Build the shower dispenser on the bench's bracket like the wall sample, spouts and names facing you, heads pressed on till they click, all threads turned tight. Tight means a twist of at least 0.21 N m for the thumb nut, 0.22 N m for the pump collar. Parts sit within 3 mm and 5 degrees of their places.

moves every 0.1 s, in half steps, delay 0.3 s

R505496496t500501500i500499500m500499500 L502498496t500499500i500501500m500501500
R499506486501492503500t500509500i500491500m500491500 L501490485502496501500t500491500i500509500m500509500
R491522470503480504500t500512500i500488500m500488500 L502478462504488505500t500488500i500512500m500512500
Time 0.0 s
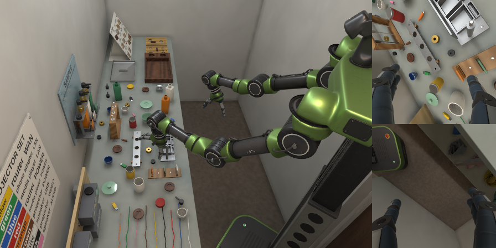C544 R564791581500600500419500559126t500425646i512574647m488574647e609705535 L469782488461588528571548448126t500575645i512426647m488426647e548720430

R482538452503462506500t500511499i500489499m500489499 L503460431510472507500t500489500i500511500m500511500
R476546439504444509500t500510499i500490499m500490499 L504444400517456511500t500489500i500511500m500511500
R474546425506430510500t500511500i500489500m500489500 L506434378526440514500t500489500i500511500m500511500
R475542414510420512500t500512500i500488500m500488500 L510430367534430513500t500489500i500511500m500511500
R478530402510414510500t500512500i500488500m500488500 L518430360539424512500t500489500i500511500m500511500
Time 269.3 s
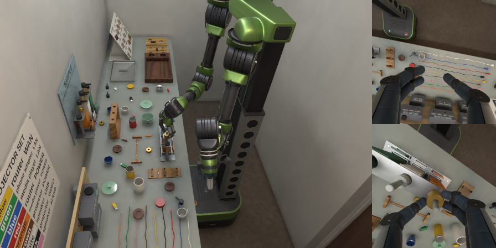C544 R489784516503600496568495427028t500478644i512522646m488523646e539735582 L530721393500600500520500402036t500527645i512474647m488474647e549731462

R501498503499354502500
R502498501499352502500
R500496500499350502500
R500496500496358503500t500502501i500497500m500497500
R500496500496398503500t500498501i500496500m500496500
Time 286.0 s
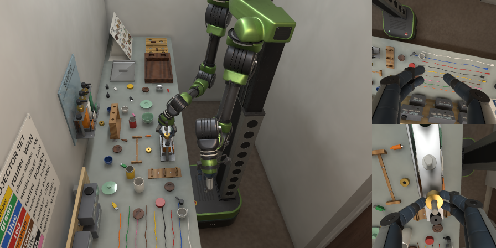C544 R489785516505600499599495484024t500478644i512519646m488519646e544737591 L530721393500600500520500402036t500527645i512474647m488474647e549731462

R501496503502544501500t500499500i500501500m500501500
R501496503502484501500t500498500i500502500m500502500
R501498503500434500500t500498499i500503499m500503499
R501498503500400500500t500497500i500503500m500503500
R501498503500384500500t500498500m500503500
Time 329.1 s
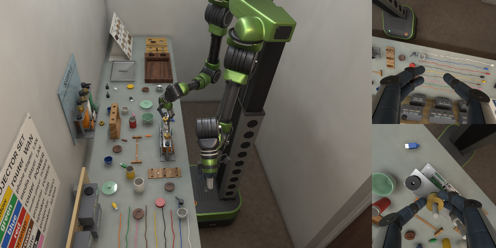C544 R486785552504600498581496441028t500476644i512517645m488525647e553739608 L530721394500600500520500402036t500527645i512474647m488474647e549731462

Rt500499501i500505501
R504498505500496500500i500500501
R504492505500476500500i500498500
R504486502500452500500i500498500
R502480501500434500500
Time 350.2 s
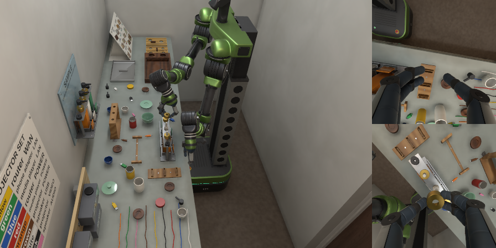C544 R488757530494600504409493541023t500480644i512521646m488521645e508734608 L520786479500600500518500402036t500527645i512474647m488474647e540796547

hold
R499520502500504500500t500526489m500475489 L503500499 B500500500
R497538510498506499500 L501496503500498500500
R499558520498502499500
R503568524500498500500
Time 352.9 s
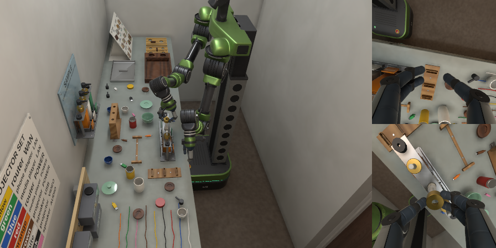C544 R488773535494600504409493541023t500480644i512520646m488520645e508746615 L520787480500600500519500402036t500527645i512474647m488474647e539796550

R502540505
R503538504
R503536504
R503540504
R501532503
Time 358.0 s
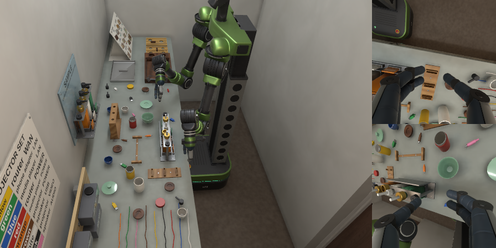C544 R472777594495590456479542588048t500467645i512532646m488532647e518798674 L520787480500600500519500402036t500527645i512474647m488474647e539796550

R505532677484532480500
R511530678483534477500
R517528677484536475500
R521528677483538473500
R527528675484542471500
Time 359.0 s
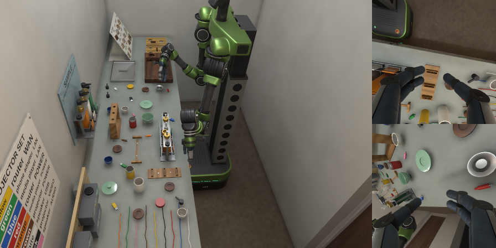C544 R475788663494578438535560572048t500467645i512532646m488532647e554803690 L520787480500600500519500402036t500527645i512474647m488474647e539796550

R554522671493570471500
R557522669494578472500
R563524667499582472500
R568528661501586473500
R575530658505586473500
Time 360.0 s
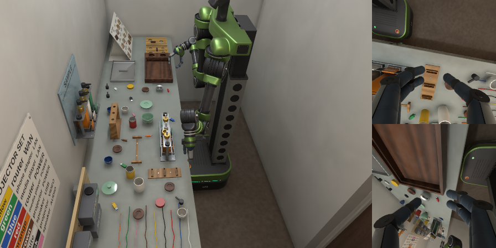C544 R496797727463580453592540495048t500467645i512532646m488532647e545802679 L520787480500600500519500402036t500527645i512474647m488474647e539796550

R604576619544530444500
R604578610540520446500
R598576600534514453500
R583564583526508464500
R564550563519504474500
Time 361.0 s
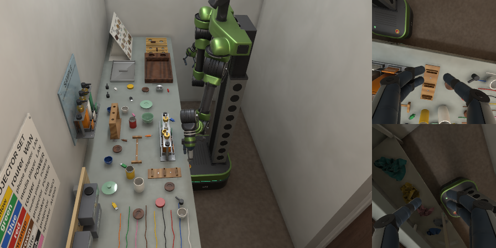C544 R529821765499600499594501467048t500467645i512532646m488532647e542803683 L520787481500600500519500402036t500527645i512474647m488474647e539796550

hold
hold
hold
R500502500
R501502498
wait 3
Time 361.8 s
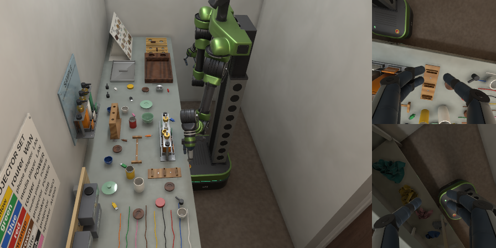C544 R530821766500600500595500467048t500467645i512532646m488532647e542803683 L520787481500600500519500402036t500527645i512474647m488474647e539796550

L502498501
R502494501e501492498 L502490501e500492500
R502482501e501480498 L502478501e500480500
R502464501e501464498 L502462501e500464500
R501448503e499452502 L502446501e499450497
R501434503e500446504 L502432501e498440492
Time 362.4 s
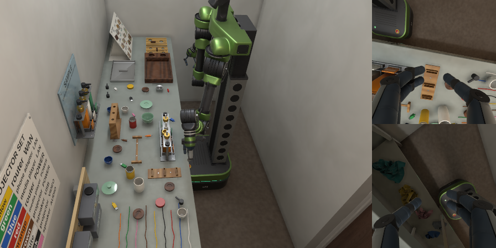C544 R530820766500600500595500467048t500467645i512532646m488532647e542802683 L520786480500600500519500402036t500527645i512474647m488474647e539795549

R501430503e500442504 L502430501e498438492
R502434501e501442503 L502434501e497440496
R502440501e500442500 L502438501e500442500
R502440501e500442500 L501438503e500442500
R502442501e500442500 L501440503e500442500
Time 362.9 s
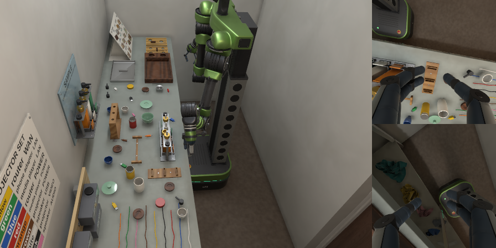C544 R530809766500600500595500467048t500467645i512532646m488532647e542792684 L520774480500600500519500402036t500527645i512474647m488474647e539784548

R502442501e500442500 L501440503e500442500
R502444501e501442498 L502442501e500442500
R502444501e501442498 L502442501e502442501
R501444503e501442498 L502444501e502442501
R501450503e500442496 L504450502e503444506
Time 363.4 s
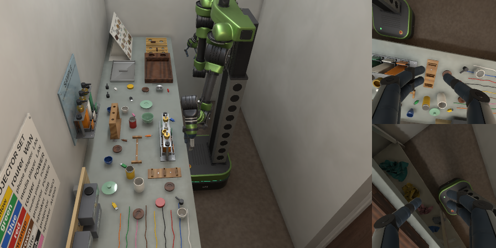C544 R530796766500600500595500467048t500467645i512532646m488532647e542780684 L520761481500600500519500402036t500527645i512474647m488474647e539772548

R501462503e499448493 L504460502e504454509
R502478501
hold
hold
hold
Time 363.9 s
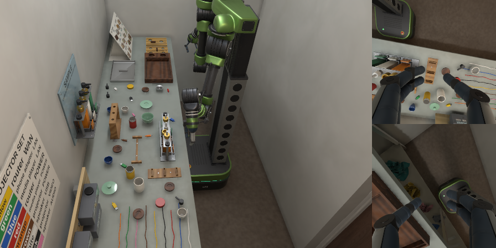C544 R530788766500600500595500467048t500467645i512532646m488532647e542770683 L520753480500600500519500402036t500527645i512474647m488474647e539762549

hold
B500499500
B500498500
B500497500
hold
L501498503
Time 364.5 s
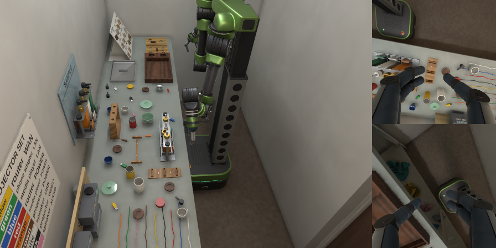C544 R530788766500600500595500467048t500467645i512532646m488532647e542769683 L520753481500600500519500402036t500527645i512474647m488474647e539762550

hold
hold
L494508499495488504500t500504500i500496500m500496500
L484516500489474508500t500506500i500494500m500494500
L475524500484456514500m500495500
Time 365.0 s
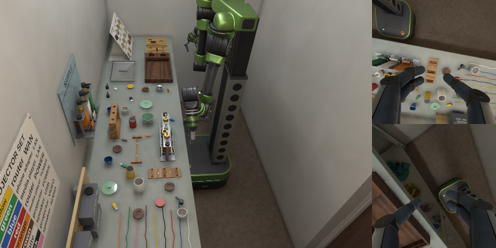C544 R530788767500600500595500467048t500467645i512532646m488532647e542769684 L520753481500600500519500402036t500527645i512474647m488474647e539762550

L470528500479442518500
L469530499478430524500
L470530497476424528500t500501500
L470530497476424532500
L470528497474424536500
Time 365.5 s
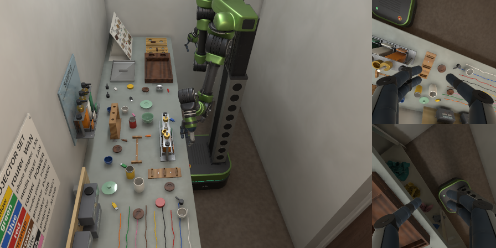C544 R530788767500600500595500467048t500467645i512532646m488532647e542769684 L514758481491599487552494415047t500533645i512468647m488468647e539764556

L470528497476424541500
L468528496476426546500
L468530496476428549500
L466530496477430551500
L468530496480432555500
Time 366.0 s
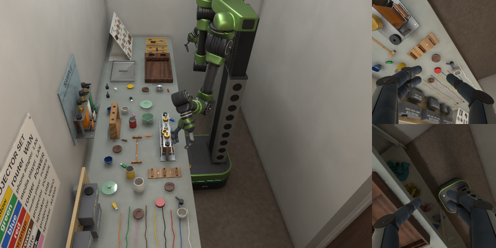C544 R530788767500600500595500467048t500467645i512532646m488532647e542769684 L508764480479592466585500448048t500533645i512468647m488468647e541766564

L465528497482436559500
L466528500485438562500
L466526500490440565500
L467524503496440568500
L466520504502442569500
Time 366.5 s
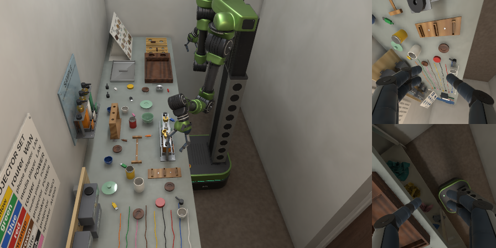C544 R530788767500600500595500467048t500467645i512532646m488532647e542769684 L500769478469576442595530488048t500533645i512468647m488468647e544768571

L467516507508444570500
L468514508514448571500
L471510512521450570500
L474508515526450570500
L474504518532450567500
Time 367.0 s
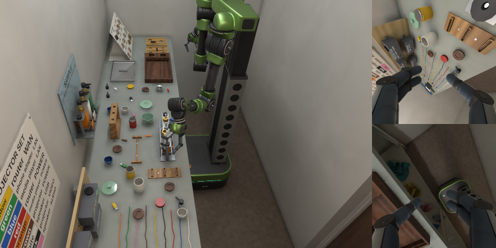C544 R530788767500600500595500467048t500467645i512532646m488532647e542769684 L492773479462559429565572526048t500533645i512468647m488468647e547769575

L476502519537452567500
L479500523541452563500
L480498528545452560500
L483496532550450556500
L486494535551450552500
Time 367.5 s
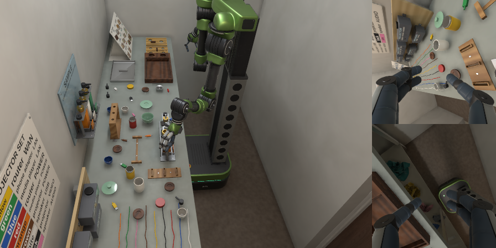C544 R530788767500600500595500467048t500467645i512532646m488532647e542769684 L487774482460557429520581555048t500533645i512468647m488468647e548769575

L488492539554448547500
L491490543557446542500
L495488547561444535500
L498486551562442528500
L500486555562440520500
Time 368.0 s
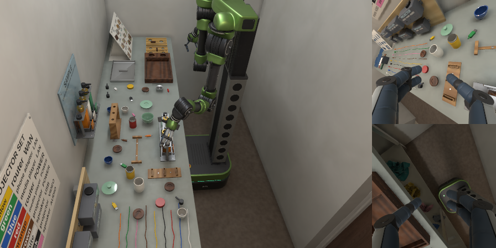C544 R530788767500600500595500467048t500467645i512532646m488532647e542769684 L484773490463569438466552578048t500533645i512468647m488468647e548769575

L503486558562438515500
L504484561561436510500
L506482562558434506500
L506482565555430502500
L506484565553428499500
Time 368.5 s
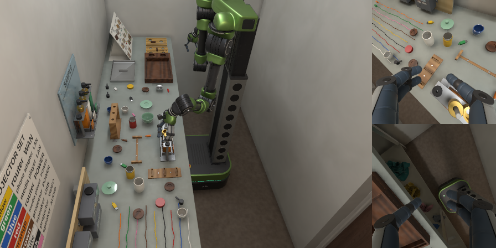C544 R530788767500600500595500467048t500467645i512532646m488532647e542769684 L484771500475586456433517572048t500533645i512468647m488468647e547769573

L505484564549424497500
L504484561545422497500
L502486560540420494500
L501490557535418494500
L499496554530420491500
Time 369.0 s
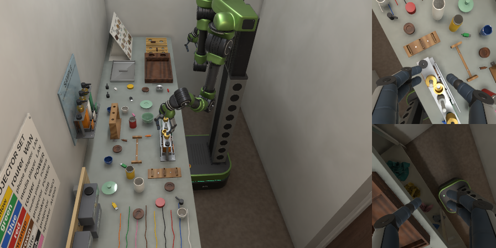C544 R530788767500600500595500467048t500467645i512532646m488532647e542769684 L486769513491598480406499534048t500533645i512468647m488468647e546769573

L499504545525426491500
L498520533518442492500
L500536521512458495500
L501548512506476497500
L502550505
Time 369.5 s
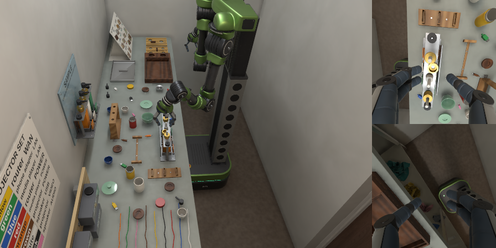C544 R530788767500600500595500467048t500467645i512532646m488532647e542769684 L486769523503600498402502483048t500533645i512468647m488468647e545769575

L502538501
hold
L502510501
hold
hold
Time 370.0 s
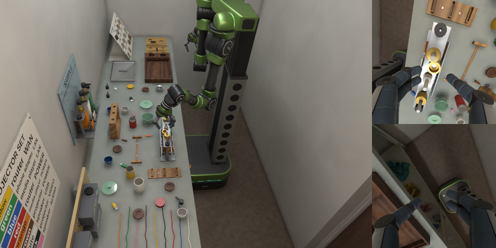C544 R530788767500600500595500467048t500467645i512532646m488532647e542769684 L485777524504600502404505472048t500533645i512468647m488468647e549769579

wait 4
L501498498
hold
hold
hold
L503512499
L504522497
L504536497
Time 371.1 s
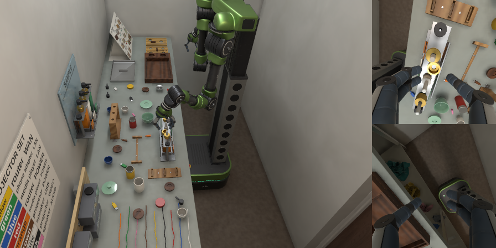C544 R530788767500600500595500467048t500467645i512532646m488532647e542769684 L485777524504600502404505472048t500533645i512468647m488468647e549769579

L504540497
L503540499
L503532499
L502522501
hold
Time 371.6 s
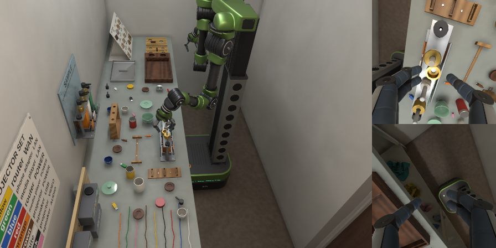C544 R530788767500600500595500467048t500467645i512532646m488532647e542769684 L486783524504600502404505473048t500533645i512468647m488468647e551770582

hold
Lt500496500i500505500m500504500
Lt500488500i500513500m500512500
Lt500488500m500512500
Lt500488500i500511500m500512500
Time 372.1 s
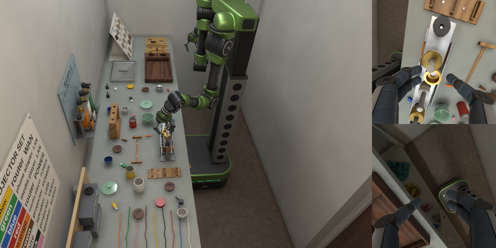C544 R530788767500600500595500467048t500467645i512532646m488532647e542769684 L486786524504600502404505472047t500532645i512469647m488469647e553770583

Lt500492498i500507498m500506499
Lt500481492i500515494m500514495
Lt500471484i500523489m500523489
Lt500472485
Lt500472486i500523490m500526489
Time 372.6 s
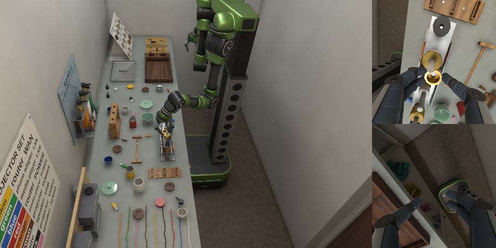C544 R530788767500600500595500467048t500467645i512532646m488532647e542769684 L486786524504600502404504473025t500522645i512480647m488478647e553770583

Lt500478490i500519492m500522491
Lt500482493i500516494m500519493
hold
hold
L503476499
L502450501500502500500
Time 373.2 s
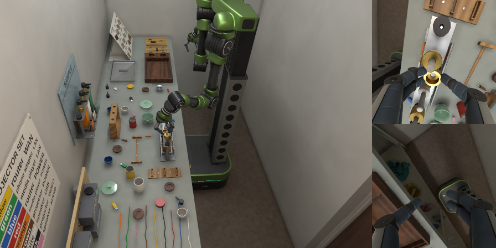C544 R530788767500600500595500467048t500467645i512532646m488532647e542769684 L486786524504600502404505472024t500520644i512480646m488478646e553770583

L498424508508514506500
L494414520518528514500
L489410537527546521500
L484414555532558529500t500478490i500519492m500522491
L482420572534566534500t500475488i500521491m500524490
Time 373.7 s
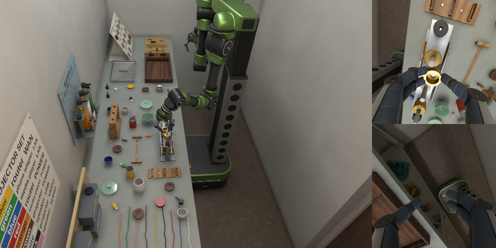C544 R530788767500600500595500467048t500467645i512532646m488532647e542769684 L485779524503600503403503476024t500520644i512480646m488478646e549769579

L479428586536570539500t500472486i500523490m500526489
L479436600535570541500
L477442610535570546500
L478448618531570548500
L478452622531568553500
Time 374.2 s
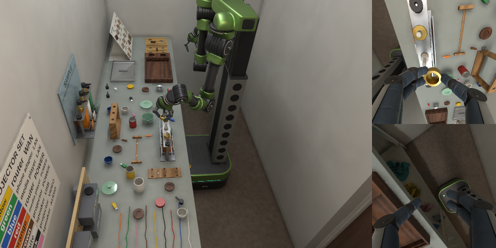C544 R530788767500600500595500467048t500467645i512532646m488532647e542769684 L481763537488596526402484514023t500520644i512481646m488478646e545768572

L479454625530566554500
L481454626528564558500
L481452624526562562500
L481450621525560563500
L482450619523556567500
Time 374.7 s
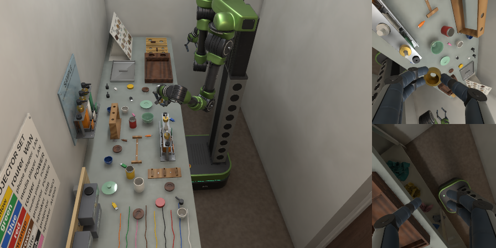C544 R530788767500600500595500467048t500467645i512532646m488532647e542769684 L476753561477582552429449549023t500520644i512481646m488478646e546769575

L481450617522552569500
L483450616522548573500
L483448616521544575500
L483448618519540578500
L482448619518536580500
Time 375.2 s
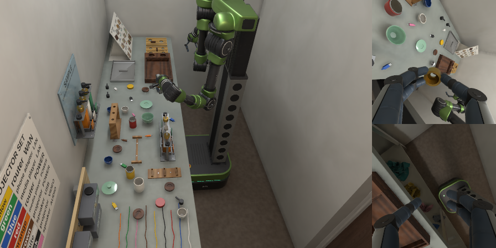C544 R530788767500600500595500467048t500467645i512532646m488532647e542769684 L472742587469559575485419557023t500520644i512481646m488478646e548770580

L482450622517530582500t500473487m500527488
L482450622517526582500
L482452622518520585500
L482452622517516586500
L483454620515512587500
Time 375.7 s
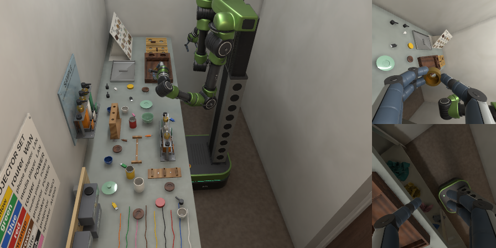C544 R530788767500600500595500467048t500467645i512532646m488532647e542769684 L468733608465534587538420546023t500520644i512481646m488478646e549770583

L483454618513508586500
L483454616512504584500
L484454611510500578500
L487460597508498561500
L491468577507496542500
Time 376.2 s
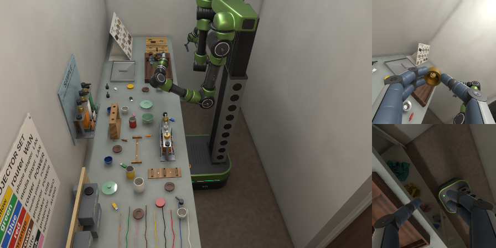C544 R530788767500600500595500467048t500467645i512532646m488532647e542769684 L464723632464503593580451533023t500520644i512481646m488478646e545769584

L494480549503498524500
L499488527
Lt500478491i500519492m500523490
Lt500482493i500516494m500520492
hold
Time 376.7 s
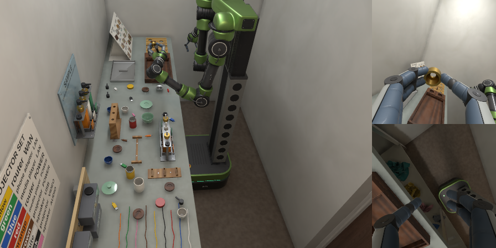C544 R530788767500600500595500467048t500467645i512532646m488532647e542769684 L462716649465486592592479532023t500520644i512481646m488478646e540769586

hold
R483492484499498502500
R461484468495492504500
R430474444490484506500
R408466426484476509500
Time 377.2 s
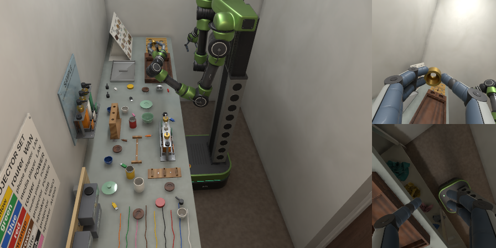C544 R529788767500600500595500468048t500467645i512532646m488532647e542769684 L461715650465486592593480532024t500521644i512481646m488478646e540769586

R391458412476468515500
R384454404474464520500
R378448401469460524500
R379446399467458528500
R383440397464456529500
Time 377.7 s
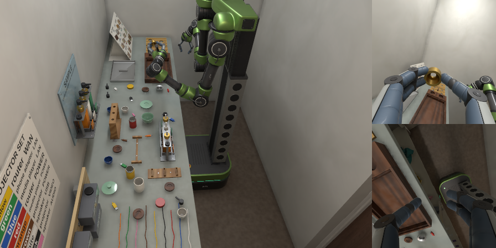C544 R511781753494599489598504483048t500467645i512532646m488532647e545769682 L461715649465486592593480532024t500521644i512481646m488478646e540769586

R387436394464454529500
R392428392463448528500
R397420391461442527500
R406412391459436526500
R413404392459430526500
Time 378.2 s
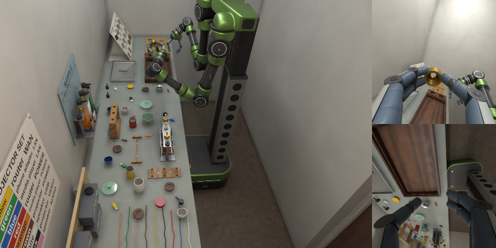C544 R485768730485591461597522513048t500467645i512532646m488532647e545770690 L461715650465486592593480532024t500521644i512481646m488478646e540769586

R423398393457428525500
R430392393453426525500
R439386393451428524500
R444380393447432524500
R447376395444438524500
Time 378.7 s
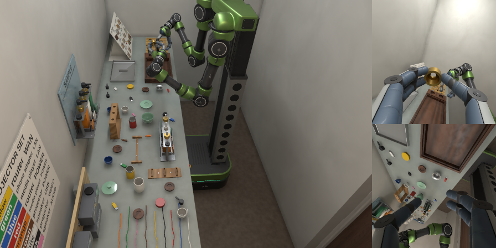C544 R470752711494577436580542543048t500467645i512532646m488532647e534769705 L461715650465486592593480532024t500521644i512481646m488478646e540769586

R449374396440444523500
R451374397438450523500
R454376396436456522500
R464392402441464521500
R475414407448472517500
